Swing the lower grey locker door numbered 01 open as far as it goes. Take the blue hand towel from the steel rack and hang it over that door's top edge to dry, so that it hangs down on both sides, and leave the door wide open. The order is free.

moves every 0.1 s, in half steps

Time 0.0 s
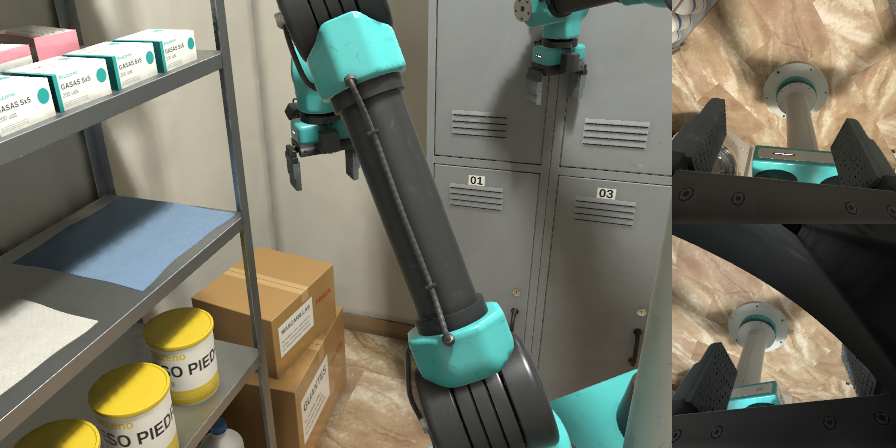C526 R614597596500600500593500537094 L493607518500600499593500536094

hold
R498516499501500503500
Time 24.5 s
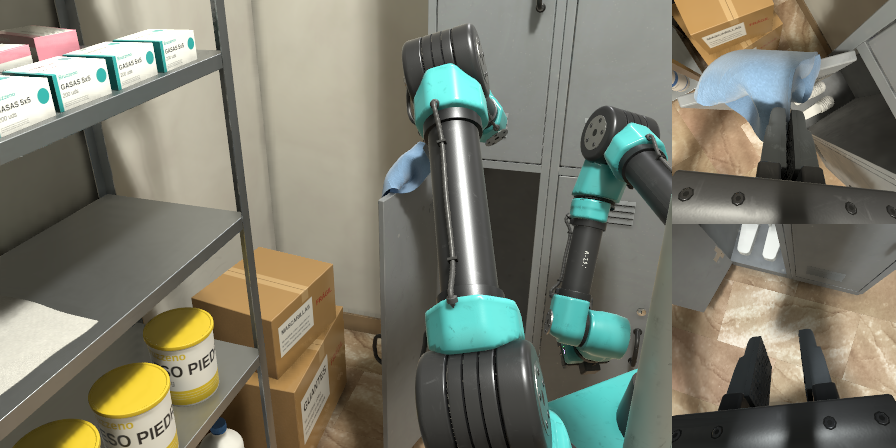C526 R622729544496579561600500507028 L550629599471580552588500548003

L518572487
L513576491
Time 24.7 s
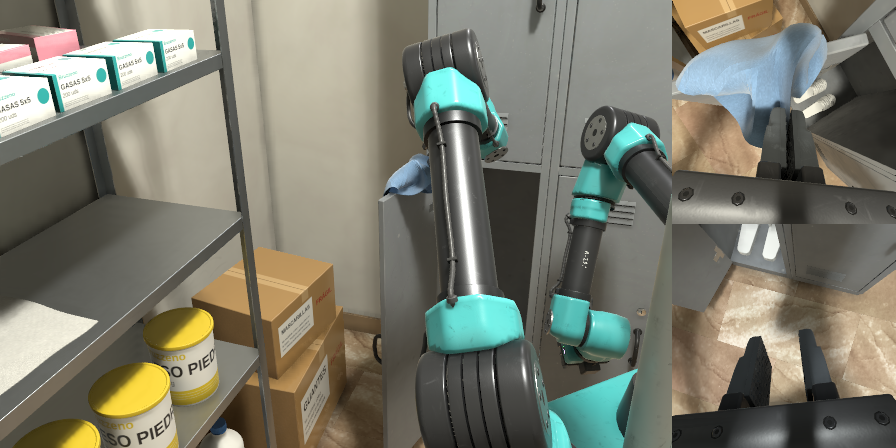C526 R622729544496579561600500507028 L552637598471580552588500548003

L507576495
L500574500
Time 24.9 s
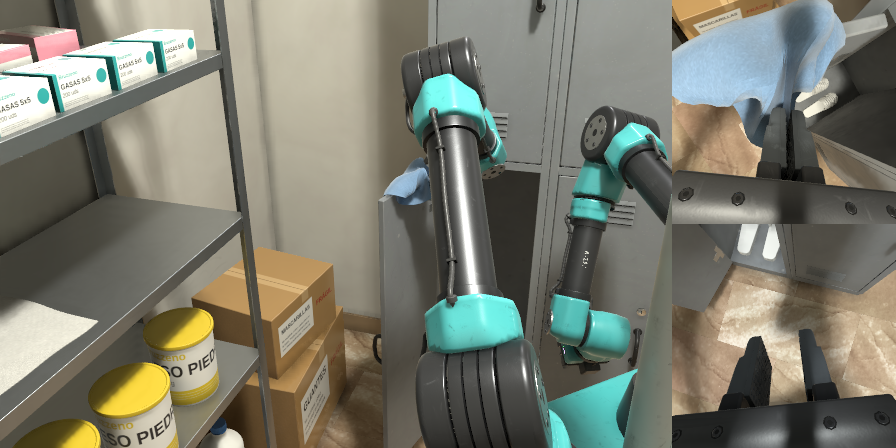C526 R622729544496579561600500507028 L552643598471580552588500548003

L491572509504500502500
L482568513505500503500
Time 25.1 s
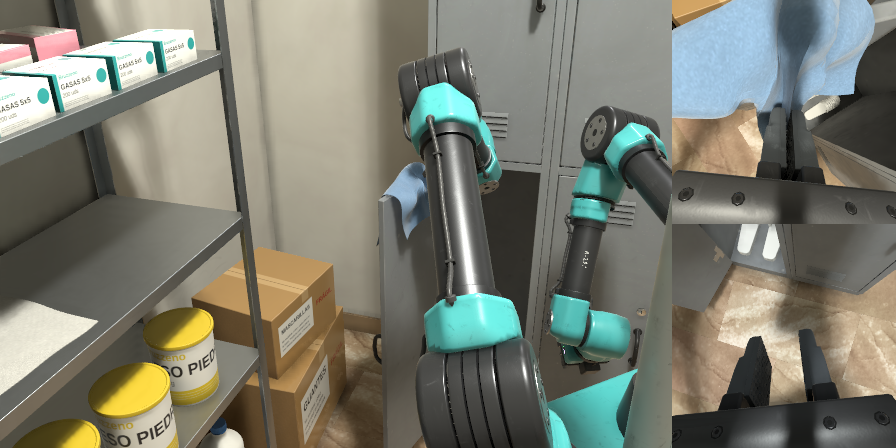C526 R622729544496579561600500507028 L551653599470579553587500548003

L478554516504500502500
L480536517504502502500
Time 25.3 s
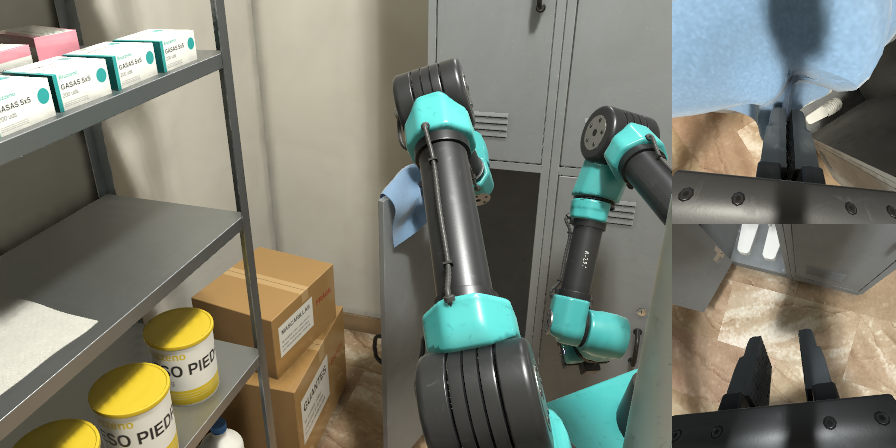C526 R622729544496579561600500507028 L549658600470578554588500548003

L486518511
hold
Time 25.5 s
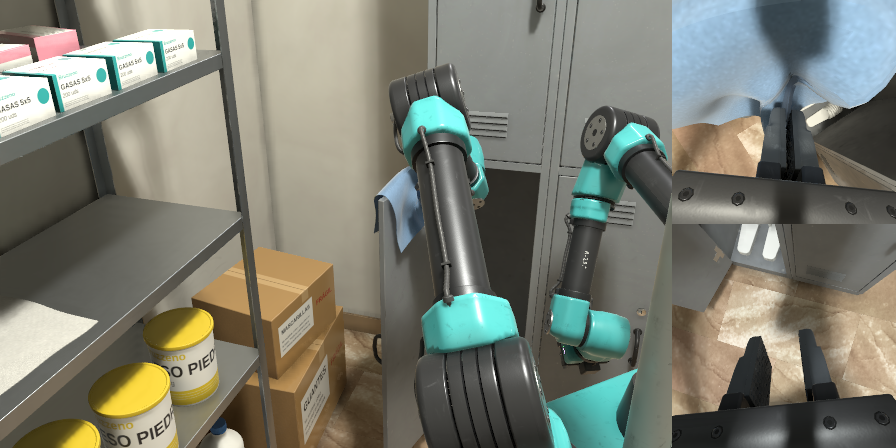C526 R622729544496579561600500507028 L547660601470578555588500548003

hold
hold
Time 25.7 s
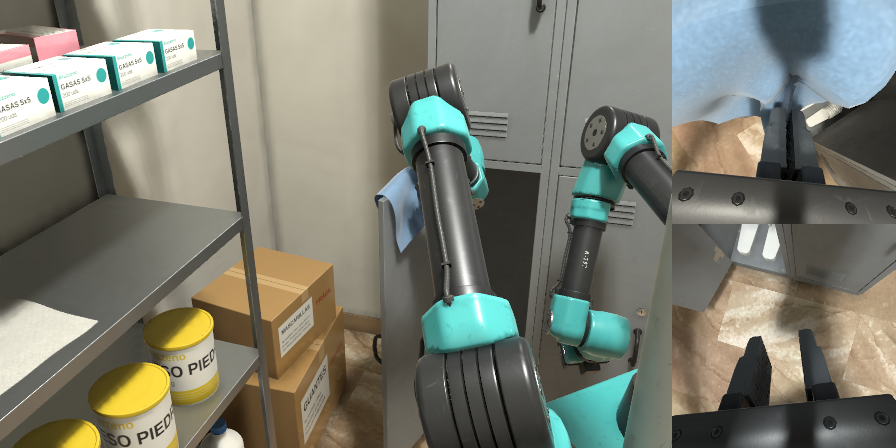C526 R622729544496579561600500507028 L547660601470578555588500548003

hold
hold
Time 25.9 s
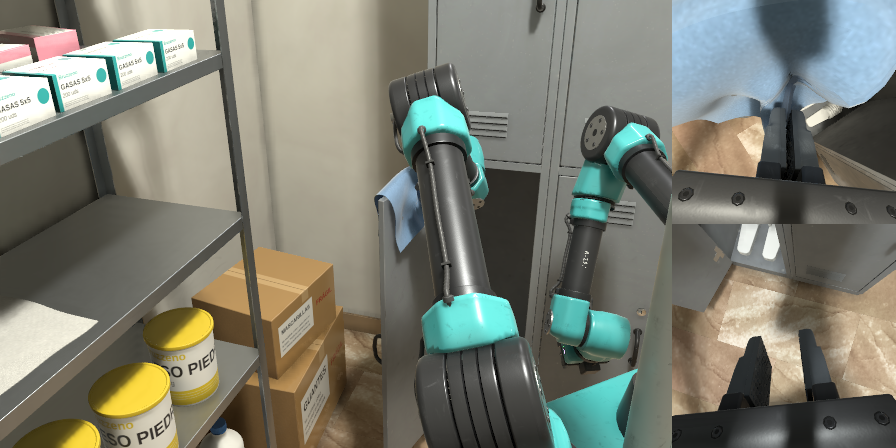C526 R622729544496579561600500507028 L547660601470578555588500548003

hold
hold
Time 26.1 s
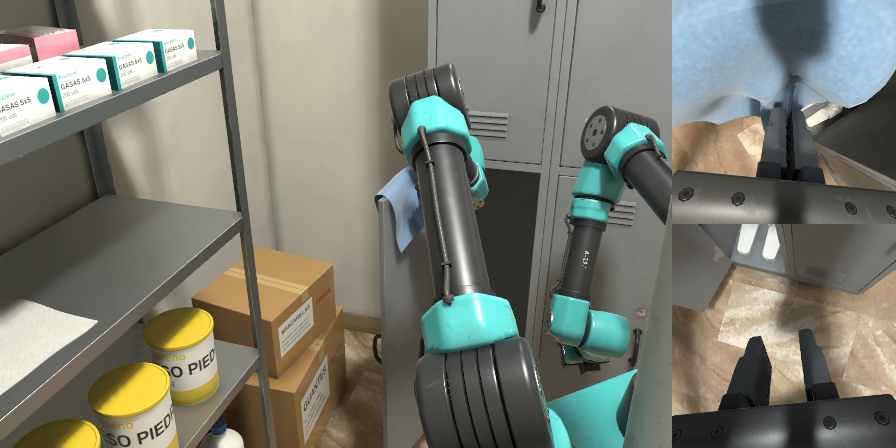C526 R622729544496579561600500507028 L547660601470578555588500548003

hold
L500500500500500500531
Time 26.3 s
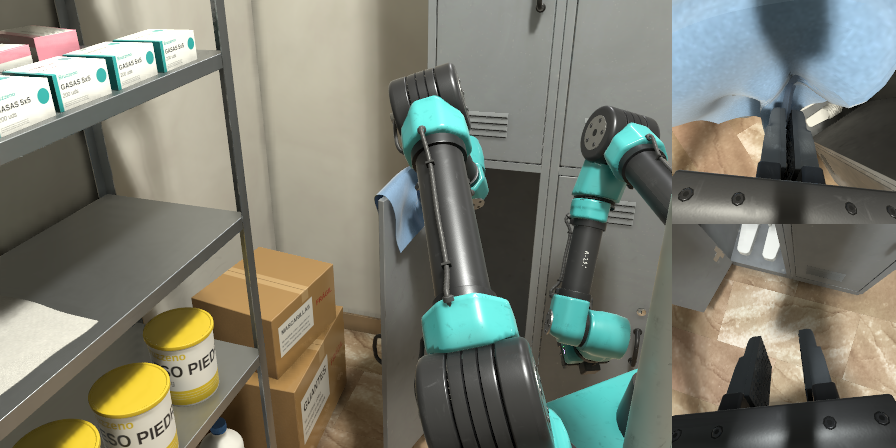C526 R622729544496579561600500507028 L547660601470578555588500548003

hold
hold
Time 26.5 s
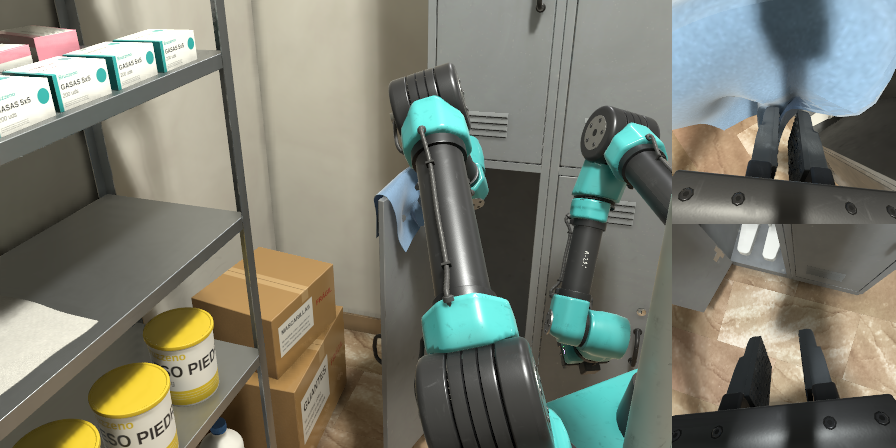C526 R622729544496579561600500507028 L547660601470578555588500548017

hold
hold
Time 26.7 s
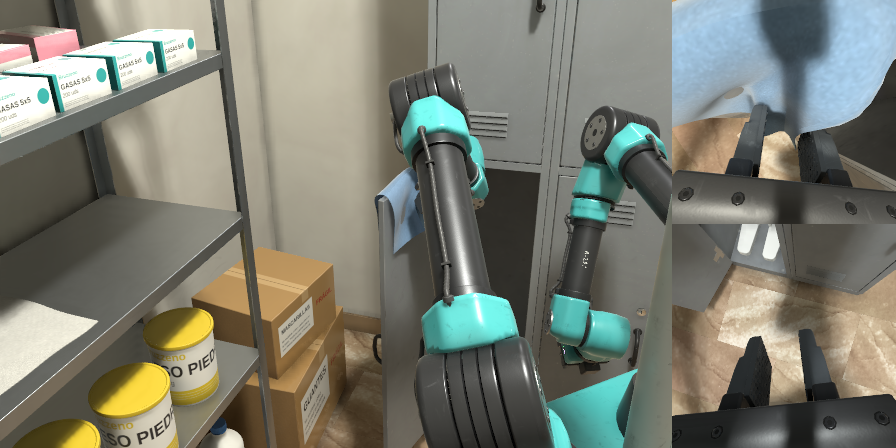C526 R622729544496579561600500507028 L547660601470578555588500548034

hold
L506496496
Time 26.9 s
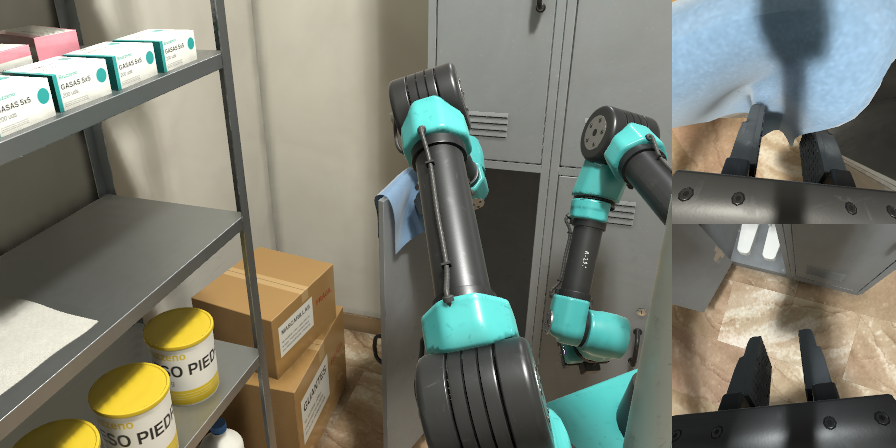C526 R622729544496579561600500507028 L547660601470578555588500548034

L520488488
L534476472
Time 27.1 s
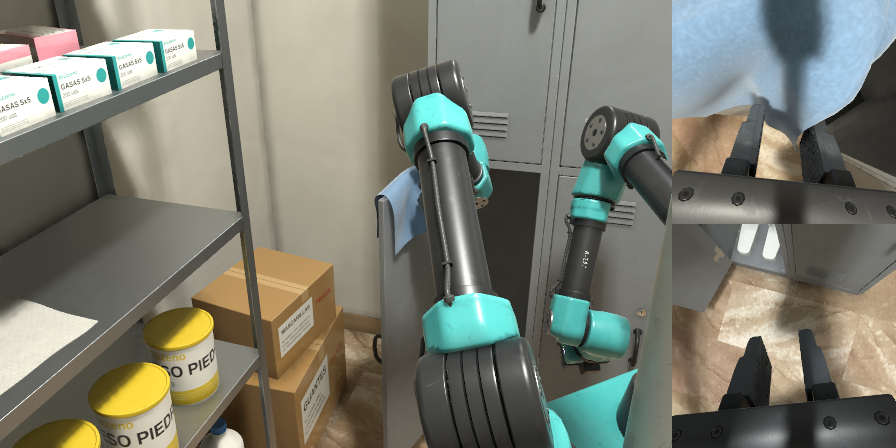C526 R622729544496579561600500507028 L550658599470578555588500548034

L544462457
L535452444498500499500
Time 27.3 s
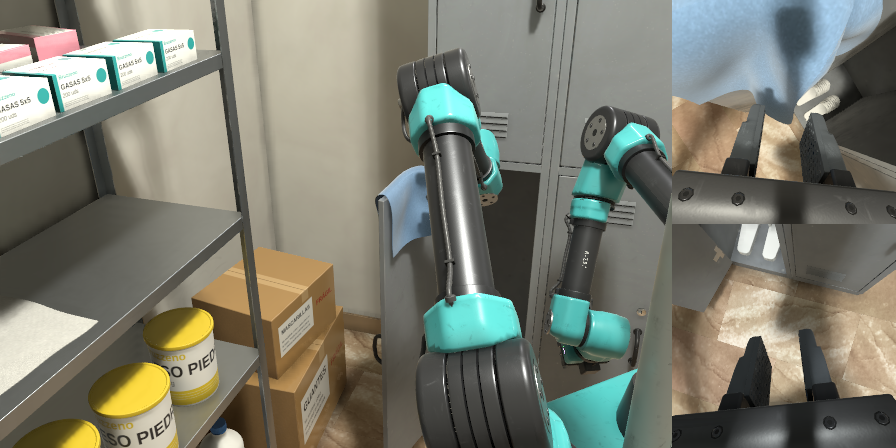C526 R622729544496579561600500507028 L555653594470578555588500548034

L506446431495504497500
L467446427493506496500
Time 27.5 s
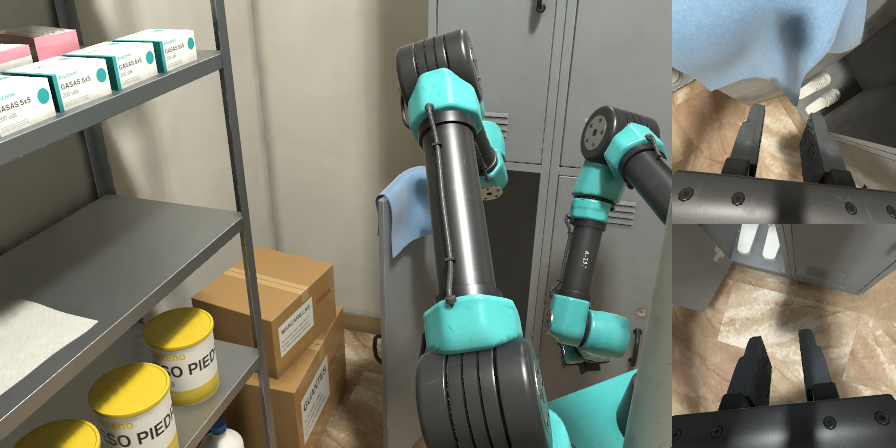C526 R622729544496579561600500507028 L554647586472579554589500546034

L443448426491508495500
L432452430491508495500
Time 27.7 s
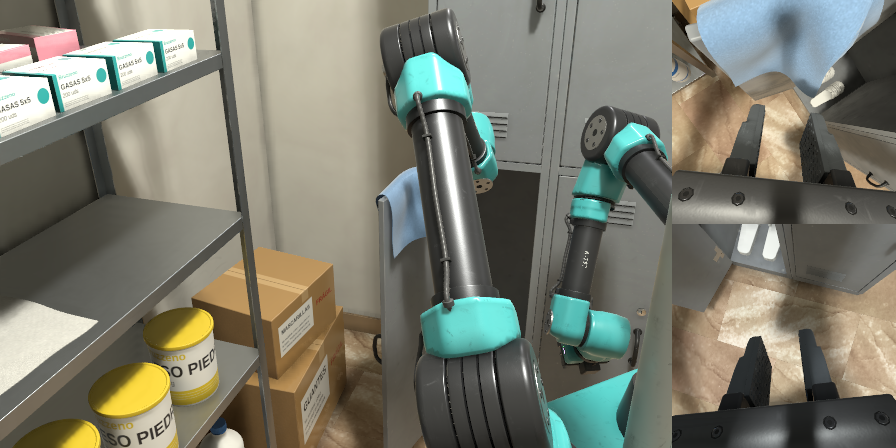C526 R622729544496579561600500507028 L548642578475581553590500543034

L428452430491508495500
L428450430490508497500
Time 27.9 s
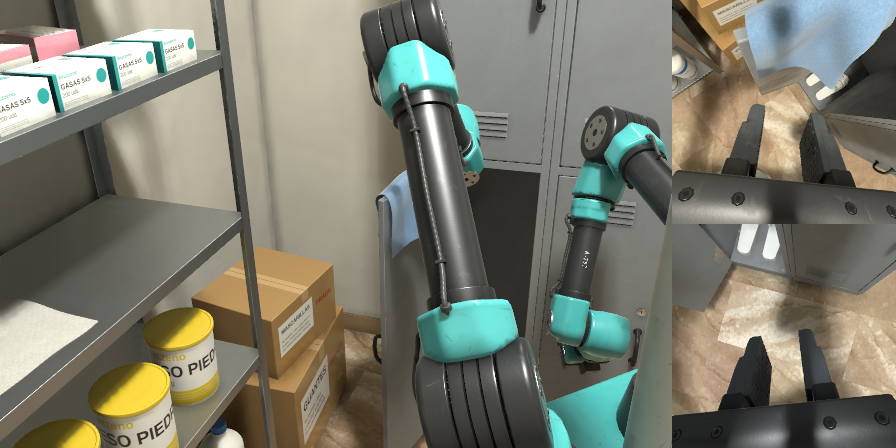C526 R622729544496579561600500507028 L542638573477582552591500541034

L427450432490508497500
L428452430491508495500
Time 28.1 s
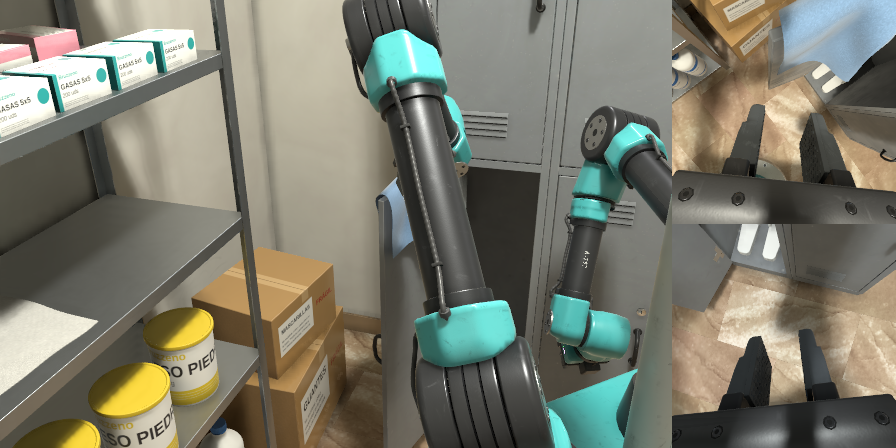C526 R622729544496579561600500507028 L533631563480585549593500537034

L426452429491508495500
L432454434490508497500
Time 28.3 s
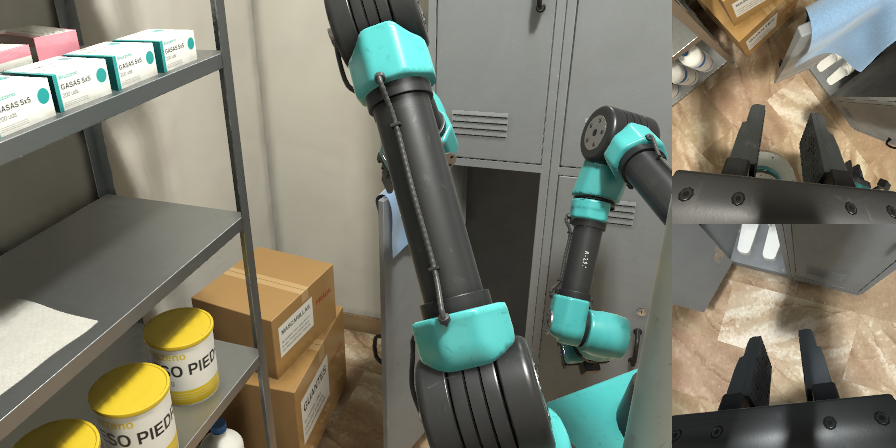C526 R622729544496579561600500507028 L525626556483586547594500535034

L445462445492506498500
L463474463495504497500
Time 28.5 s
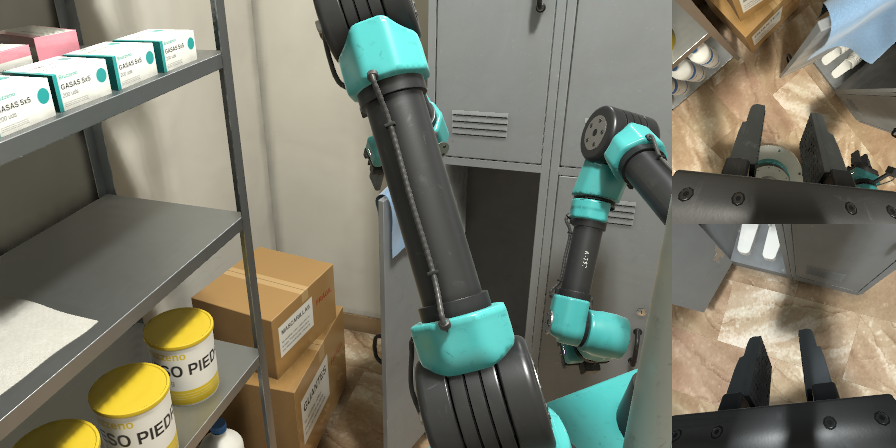C526 R622729544496579561600500507028 L520622550485588546595500533034

L482488482
hold
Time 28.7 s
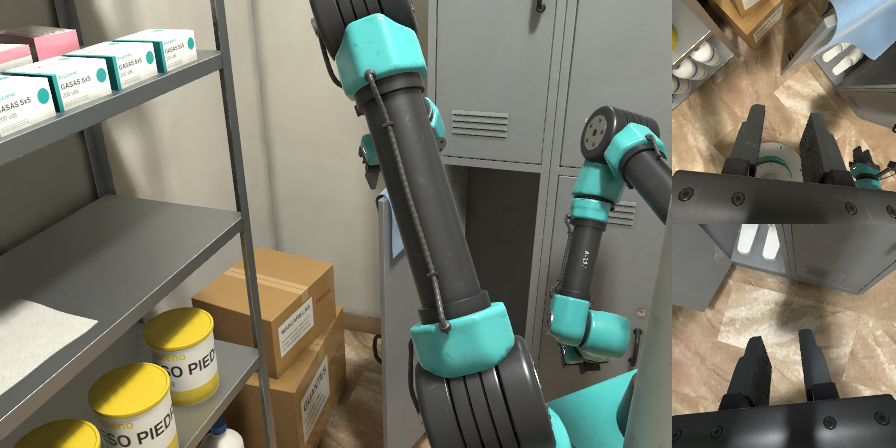C526 R622729544496579561600500507028 L519621549485588545595499532034

hold
hold
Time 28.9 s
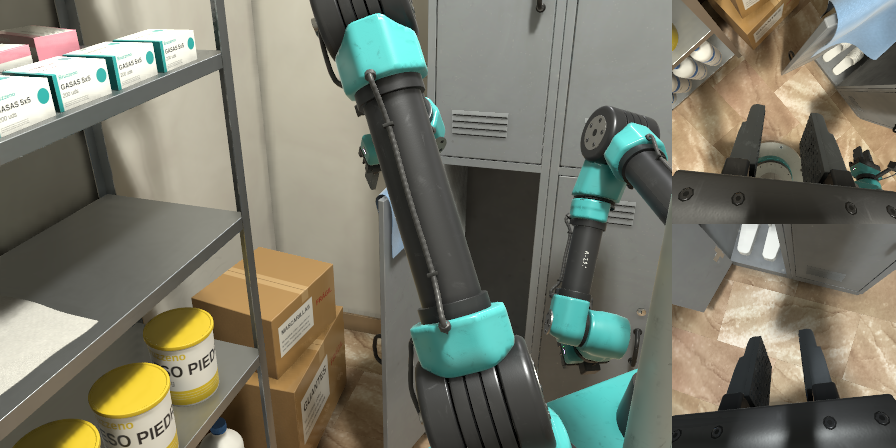C526 R622729544496579561600500507028 L519621549485588545595499532034

hold
hold
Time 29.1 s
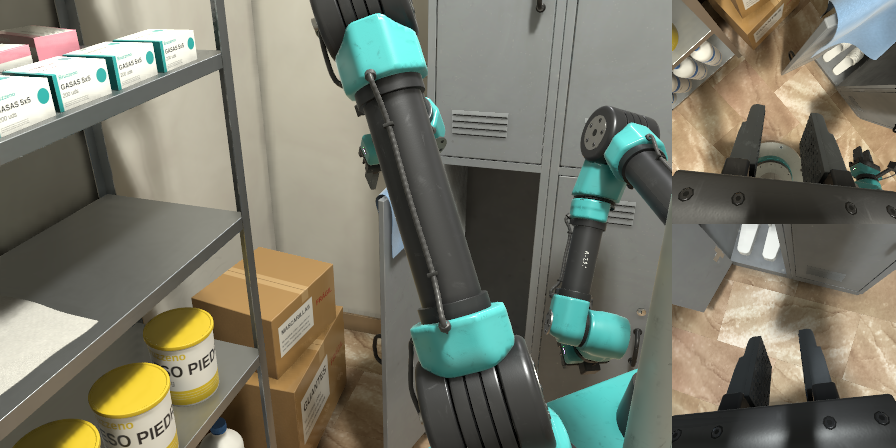C526 R622729544496579561600500507028 L519621549485588545595500532034

hold
hold
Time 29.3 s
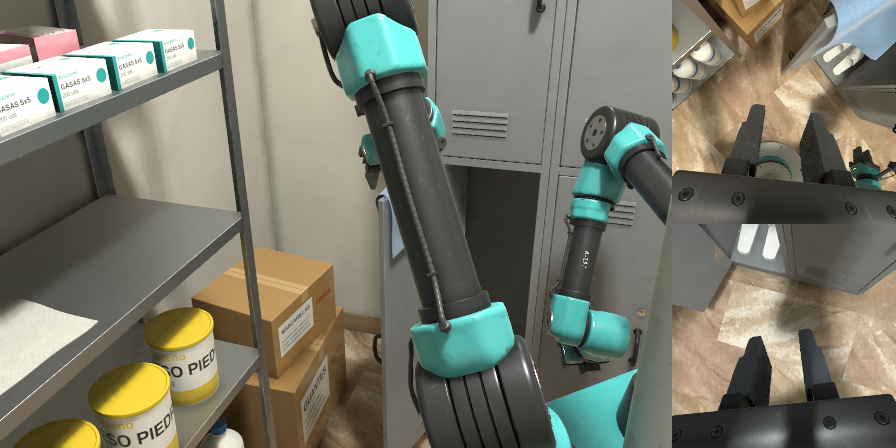C526 R622729544496579561600500507028 L519621549485588545595500532034

done
